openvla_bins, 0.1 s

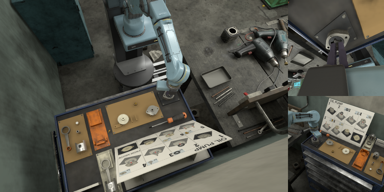R 137 -18 917, -3 43 90, -100 -6 -1, 6. Base. Camera 874, 3 -41 -91

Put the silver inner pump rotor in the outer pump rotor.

128 129 130 128 128 128 0 128 128 128
